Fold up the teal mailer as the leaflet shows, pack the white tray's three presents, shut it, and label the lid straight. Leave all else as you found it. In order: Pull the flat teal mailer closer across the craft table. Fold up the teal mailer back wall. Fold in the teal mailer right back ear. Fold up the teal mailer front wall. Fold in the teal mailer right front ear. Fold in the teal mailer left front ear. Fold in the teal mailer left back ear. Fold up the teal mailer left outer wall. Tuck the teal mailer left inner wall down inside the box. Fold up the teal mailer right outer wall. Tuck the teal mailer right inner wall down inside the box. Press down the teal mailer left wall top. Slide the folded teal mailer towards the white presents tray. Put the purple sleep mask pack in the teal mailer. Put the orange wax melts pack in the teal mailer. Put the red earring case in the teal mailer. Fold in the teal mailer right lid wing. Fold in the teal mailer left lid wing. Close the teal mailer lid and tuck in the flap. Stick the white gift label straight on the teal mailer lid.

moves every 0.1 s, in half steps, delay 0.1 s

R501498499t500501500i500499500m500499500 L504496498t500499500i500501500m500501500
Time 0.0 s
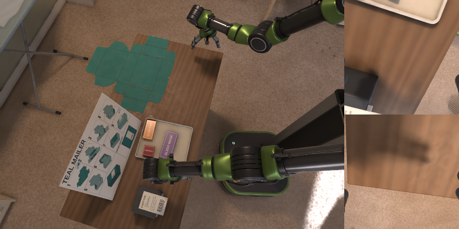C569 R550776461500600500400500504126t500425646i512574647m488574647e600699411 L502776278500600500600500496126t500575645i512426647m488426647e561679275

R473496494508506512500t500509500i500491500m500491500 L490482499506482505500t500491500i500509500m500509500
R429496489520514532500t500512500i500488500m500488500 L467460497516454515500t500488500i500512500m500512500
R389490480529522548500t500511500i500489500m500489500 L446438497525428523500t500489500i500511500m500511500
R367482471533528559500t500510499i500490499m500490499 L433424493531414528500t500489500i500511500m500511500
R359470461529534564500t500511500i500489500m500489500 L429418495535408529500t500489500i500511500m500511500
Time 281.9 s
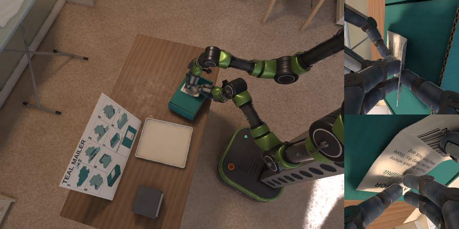C569 R522778398462582458522464409000t500493645i512510646m488509647e632732390 L539776388427553543545585473000t500506644i512493646m488493646e611740292

Rt500493503 Lt500502500i500498500m500498500
Lt500503500i500497500m500497500
Rt500492503 Lt500505500i500496500m500496500
Lt500509501i500493500m500494500
Rt500491503 Lt500510501m500495500
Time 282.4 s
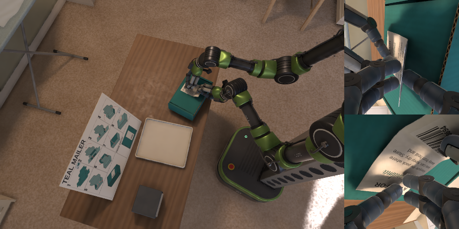C569 R522778398462582458523464409000t500492645i512510646m488509647e632732390 L539776388427553543545585473004t500510644i512489647m488489646e611740292

Lt500509501m500496500
Rt500491503 Lt500507501
R503510497t500490503
hold
Lt500502501
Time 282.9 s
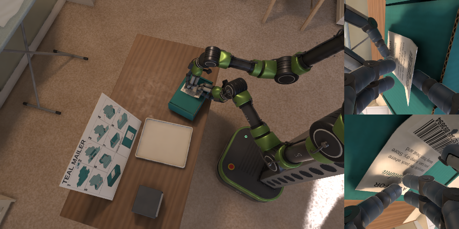C569 R522778398462582458523464409001t500491645i512510646m488509647e632732390 L539775388427553543545585473017t500519645i512485647m488484646e611740292

Rt500490504 L507502495
Rt500489504 L511502494
L518502489t500501501
L521502486
Rt500488504 L529502483t500501500
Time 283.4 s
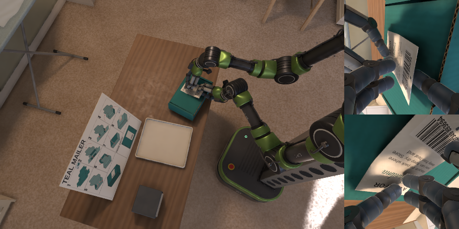C569 R522778398462582458523464410001t500492645i512510646m488509647e632732390 L540776388427552544545585473017t500518646i512484647m488484646e612740291

L537500477
Rt500486505 L547500472
Rt500486505 L554498468
Rt500486505 L563492463
L573486458t500500499
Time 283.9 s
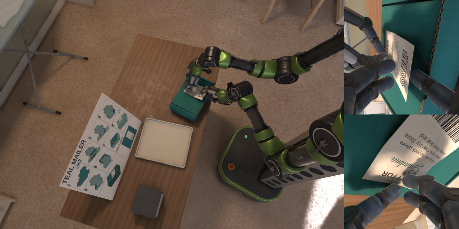C569 R522778398462582458523464410002t500491645i512510646m488509647e632732390 L548776383427553543545585473017t500519646i512484647m488484646e615740284

Rt500486504 L584476452t500498499
L585470451t500498500
L565474461
L537484477
hold
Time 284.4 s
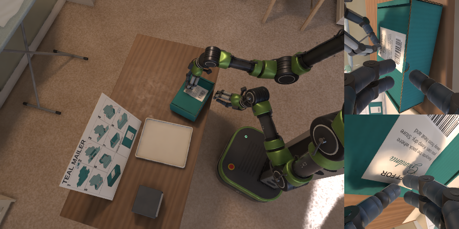C569 R522778398462582458523464410002t500490645i512510646m488509647e632732390 L562771375427552544545585473016t500517646i512484647m488484646e617738272

Rt500486504
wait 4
L501500501
hold
hold
hold
R501506501t500485505 L492494482t500504500i500496500m500496500
R500500503 L484490461t500512500i500487500m500487500
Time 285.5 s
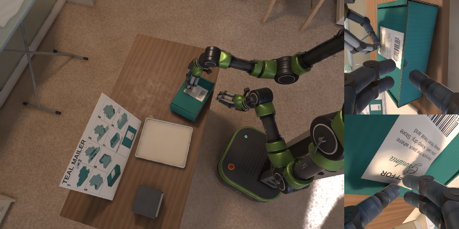C569 R522778398462582458523464410002t500490645i512510646m488509647e632732390 L563771374427553543545585473016t500517646i512484647m488484646e617738272

R497492503 L476486443t500518500i500482500m500482500
R496486504 L473484435
R497480503t500490502 L471484433
R504476501t500494501 L473484432
R525472490t500499500 L473482432
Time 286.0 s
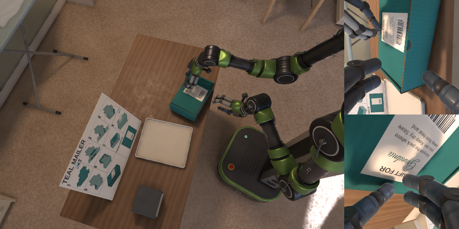C569 R522776398463583458522464410013t500479649i512510646m488509647e631732391 L558768363427553544545585473052t500535646i512467647m488466646e623736264

R547472478t500508498 L477482436
R564486469t500510497 L484486453
R563498466t500509497
R547506475
L500500497
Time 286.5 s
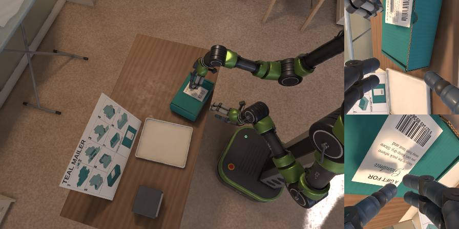C569 R530772394462583458522464409004t500488646i512510646m488509647e640735388 L554766354427553544545585473053t500536646i512466647m488466646e629734260

hold
R504500498
hold
hold
hold
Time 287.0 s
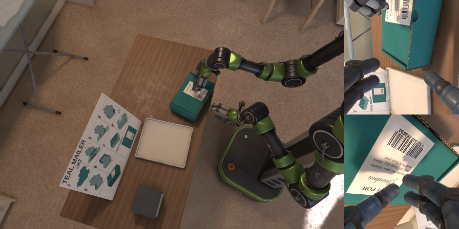C569 R532773393463583458522464410003t500489646i512510646m488509647e642736388 L554766354427553543545585473053t500536646i512466647m488466646e629734260

hold
hold
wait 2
R488504508
R474510517
R463516523
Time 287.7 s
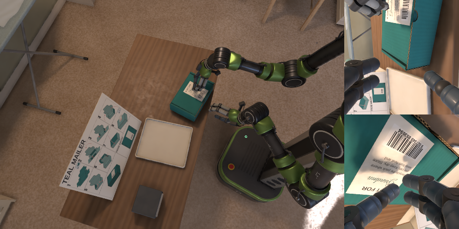C569 R531773393463583458522464410003t500489646i512510646m488509647e640735388 L554766354427553543545585473053t500536646i512466647m488466646e629734260

R463520523 L501500499
R474524517
R488528508
R497520503
hold
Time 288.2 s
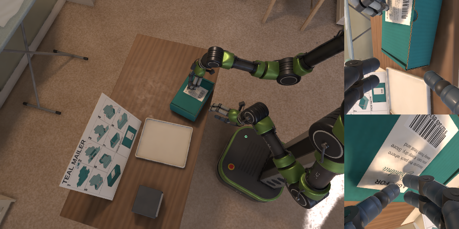C569 R526778397463583457522464410002t500490645i512510646m488509647e636733390 L554766354427553543545585473053t500536646i512466647m488466646e629734260

R504498498
R507488495
R519486488t500497501
R530488482
R529504483t500499500
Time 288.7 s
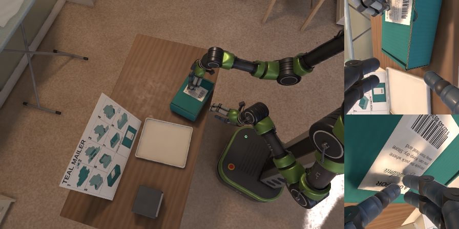C569 R527777396463583458522464410003t500489645i512510646m488509647e637734389 L554766353427553543545585473053t500536646i512466647m488466646e629734260

R522516488
R510518495t500501500 L503498500
R504510498
R504498498
R508488497
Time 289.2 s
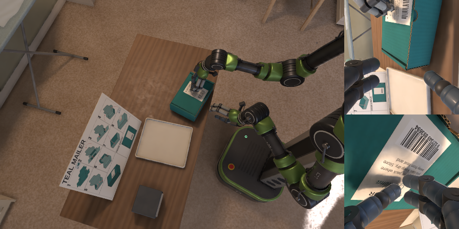C569 R530778394462582458523464409001t500491645i512510646m488509647e640735389 L554766353427553543545585473053t500536646i512466647m488466646e629734260

R521486489t500498501
R530488484t500498501
R529504483t500499500
R519516491
R510518495
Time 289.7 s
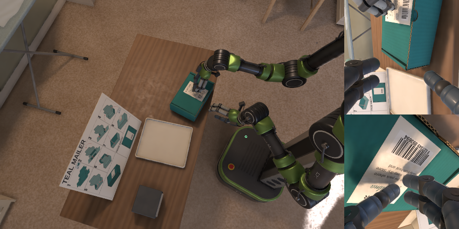C569 R533777392463583458522464409003t500489646i512510646m488509647e643736387 L554766353427553543545585473053t500536646i512466647m488466646e629734260

hold
R504498498
R508488494
R519486488
R530488482
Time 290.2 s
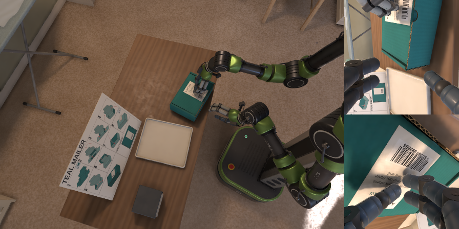C569 R534778392463583458522464410002t500490645i512510646m488509647e644737387 L554766354427553543545585473053t500536646i512466647m488466646e629734260

R528504485
R521516489
R510518495
R504510498
R504498498
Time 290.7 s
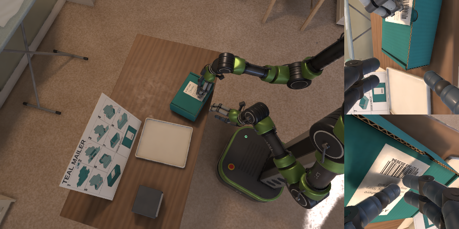C569 R538778389462582458523464409002t500490645i512510646m488509647e648737386 L554766353427553543545585473053t500536646i512466647m488466646e629734260

R508488497
R519486491
R530488484t500499501
R528504485
R518516489
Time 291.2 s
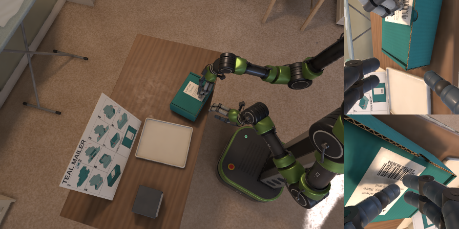C569 R540777388463583458522464409003t500489646i512510646m488509647e651738386 L554766353427553543545585473053t500536646i512466647m488466646e629734260

R508518494
R504512498
R504498498t500499500
R506488497500500500500
R507482498506500511500
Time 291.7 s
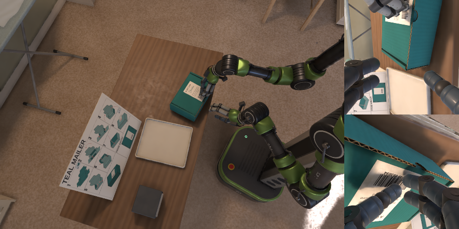C569 R542779387462582458522464409001t500491645i512510646m488509647e652738386 L554766354427553543545585473053t500536646i512466647m488466646e629734260

R507482501514500523500
R509486505519500533500
R507492507520500537500
R506504505515500528500
R504518501
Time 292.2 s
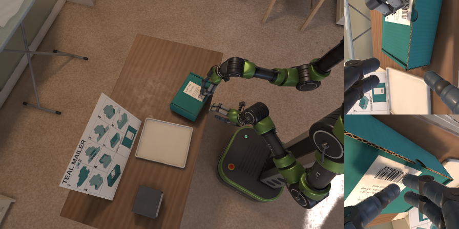C569 R542776388450579466527477407003t500490645i512510646m488509647e662740384 L554766353427553543545585473053t500536646i512466647m488466646e629734260

R503520500
R501512499500500503500
R500494500
R501482501
R500470500
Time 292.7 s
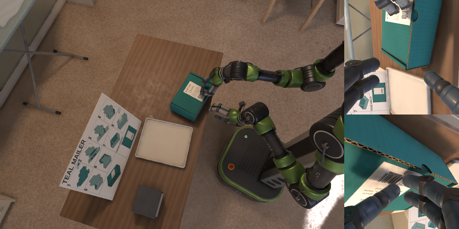C569 R542778388446577467528480406003t500490645i512510646m488509647e664740384 L554766354427553543545585473053t500536646i512466647m488466646e629734260

R499464501
R499470501
hold
hold
hold
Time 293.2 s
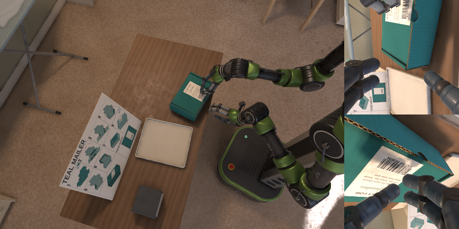C569 R542773389446577467528480406003t500490645i512510646m488509647e663740384 L554766354427553543545585473053t500536646i512466647m488466646e629734260

hold
R511474521497500494500t500495500i500504500m500505500
R519450544494500489500t500487500i500513500m500513500
R529436569491500483500t500479500i500521500m500521500
R537440585489500482500t500480500i500521500m500521500
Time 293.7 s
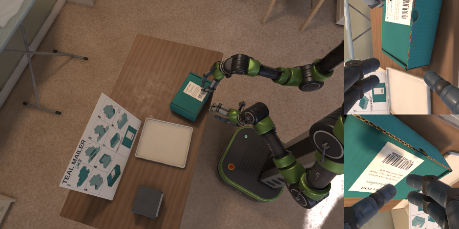C569 R544768394449579465527477407025t500478645i512520647m488520647e661740385 L554766353427553543545585473053t500536646i512466647m488466646e629734260

R543450593488498481500
R544458597489498479500
R544462600489498479500
R543466596491500481500
R533474571
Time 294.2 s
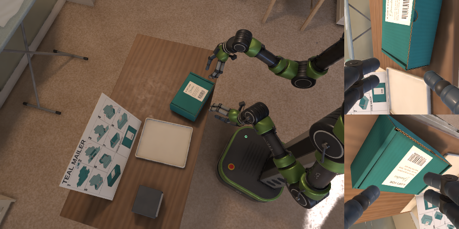C569 R552759412460582459524466409052t500465645i512534646m488534647e654739390 L554766354427553543545585473053t500536646i512466647m488466646e629734260

R520484540497500492500
hold
hold
hold
hold
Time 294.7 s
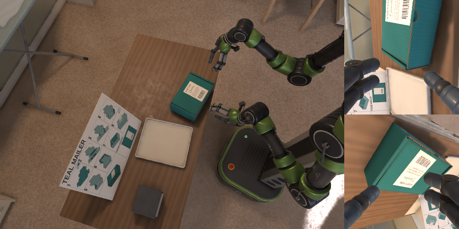C569 R555757417463582457523464410052t500465645i512534646m488535647e652738392 L554766354427553543545585473053t500536646i512466647m488466646e629734260

hold
hold
hold
hold
hold
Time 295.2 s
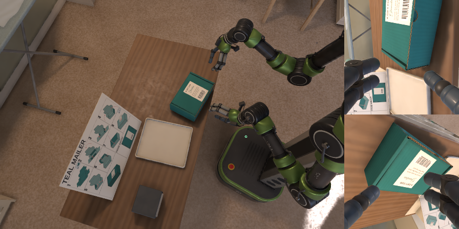C569 R555758417463583457523464410052t500465645i512534646m488535647e652738392 L554766354427553543545585473053t500536646i512466647m488466646e629734260

hold
hold
hold
hold
hold
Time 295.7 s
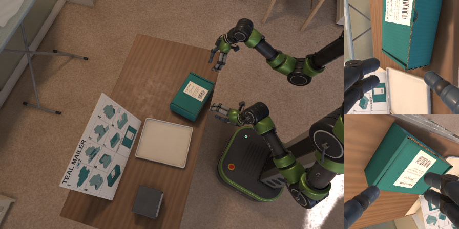C569 R555757417463583457523464410052t500465645i512534646m488535647e652738392 L554766354427553543545585473053t500536646i512466647m488466646e629734260

done
